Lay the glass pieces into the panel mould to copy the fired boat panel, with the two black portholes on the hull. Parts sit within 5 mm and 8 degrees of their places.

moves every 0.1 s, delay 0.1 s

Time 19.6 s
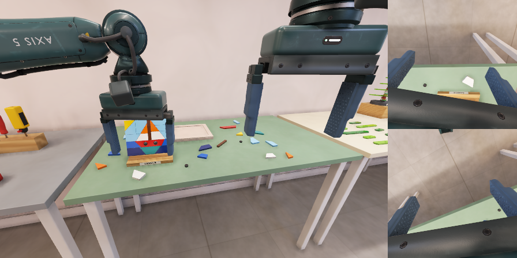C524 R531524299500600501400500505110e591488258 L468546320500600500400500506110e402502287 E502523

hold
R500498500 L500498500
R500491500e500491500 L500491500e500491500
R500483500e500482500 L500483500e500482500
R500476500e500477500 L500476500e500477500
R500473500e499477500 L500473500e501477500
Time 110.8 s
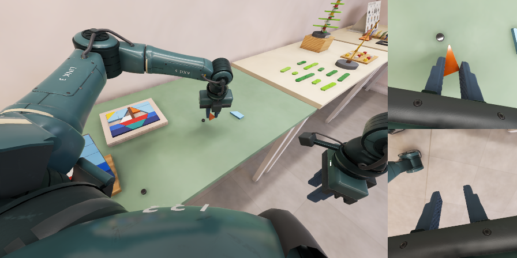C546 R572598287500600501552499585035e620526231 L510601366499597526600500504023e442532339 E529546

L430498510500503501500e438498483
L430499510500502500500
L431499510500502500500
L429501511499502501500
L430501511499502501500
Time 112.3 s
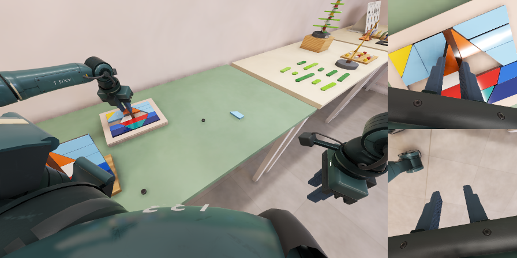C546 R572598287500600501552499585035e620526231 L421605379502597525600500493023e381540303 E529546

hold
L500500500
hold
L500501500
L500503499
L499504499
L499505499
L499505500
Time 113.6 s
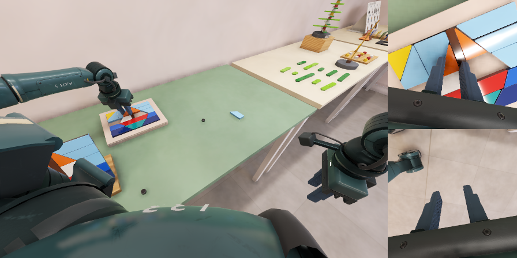C546 R572598287500600501552499585035e620526231 L421609379502597525600500493023e381540303 E529546

L500500501501500500505
L500500500500500500500
hold
L500499500
L500492500
L502485498
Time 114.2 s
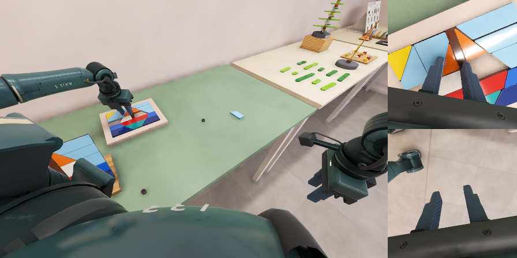C546 R572598287500600501552499585035e620526231 L421609379502597526600500493028e381540303 E529546

L511482491498501500500
L521482484496503500500
L533486476494504500500
L540490470493505501500
L544493467492505501500
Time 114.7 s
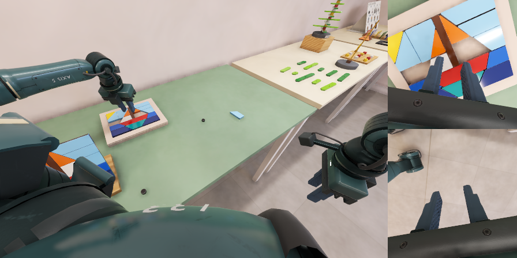C546 R572598287500600501552499585035e620526231 L429600373503598521599500490028e381539303 E529546

L544493467492505501500
Re500500499 L544494467491506501500e514491519
L543494468492506501500
L539494472493505501500
L533498475494504501500
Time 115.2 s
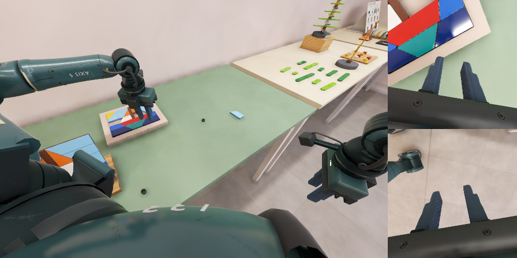C546 R572598287500600501552499585035e620525231 L452597355502600507598500479028e388536312 E529546

L524501482495503501500
L514505489
L506504495
L502502498
hold
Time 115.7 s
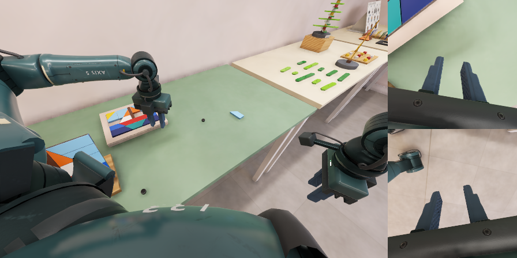C546 R572598287500600501552499585035e619525231 L463597347500600500597500475028e394534318 E529546

hold
hold
B502498503
B505495508
B508491515
B511488521
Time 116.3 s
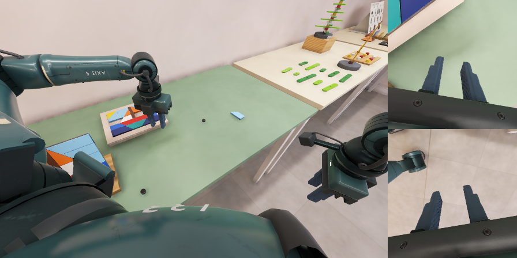C546 R572598287500600501552499585035e619525230 L463597347500600500597500475028e394534318 E529546

B514485526
B517482531
B521478537
B524476542
B527473547
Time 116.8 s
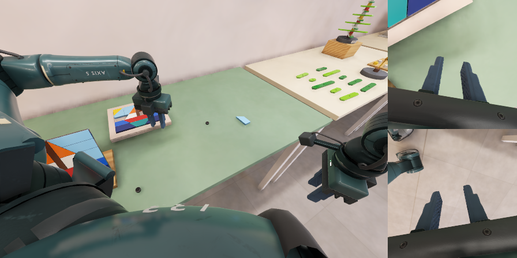C546 R572598287500600501552499585035e618525229 L463597347500600500597500475028e394534319 E529546

B528471550
B530469554
B533467558
B535466560
B536465562
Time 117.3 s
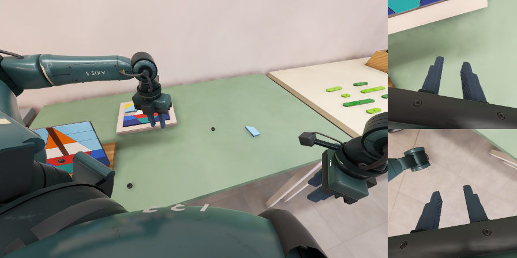C546 R572598287500600501552499585035e617525228 L463597347500600500597500475028e394534320 E529546

B537464565
B537463566
B538462566
B539462567
B538463566
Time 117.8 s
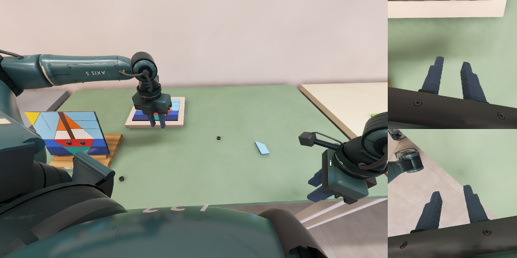C546 R572598287500600501552499585035e617525227 L463597347500600500597500475028e393534320 E529546

B538463566
B536464563
B535465562
B534467559
B532468556
